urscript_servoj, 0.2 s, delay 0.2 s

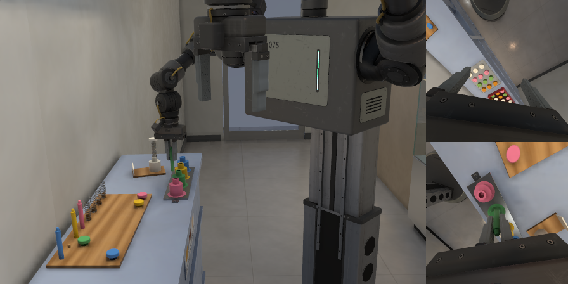R joints 86 120 -120 123 -60 -16 -123, 108 -584 134, 0 0 -100, 53 -85 0, 13. L joints 137 15 -133 78 -74 50 142, 575 235 525, 0 0 -100, 0 100 0, 110. Torso joints 907. Base. Camera 1051 741 657, -63 -73 -28, -75 66 -3
servoj([1.5025, 2.0864, -2.1003, 2.1438, -1.0397, -0.2721, -2.1517]) # right
rq_move(225) # right
servoj([2.3928, 0.2579, -2.3255, 1.3585, -1.2992, 0.8672, 2.4810]) # left
rq_move(0) # left
set_torso([0.907])
set_base([0.000, 0.000, 0.0000])

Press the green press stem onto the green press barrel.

servoj([1.4936, 2.1715, -2.1257, 2.1048, -1.0009, -0.2576, -2.2803]) # right
rq_move(238) # right
servoj([2.3922, 0.2542, -2.3280, 1.3531, -1.2998, 0.8699, 2.4776]) # left
set_torso([0.906])
set_base([0.000, 0.000, -0.0003])
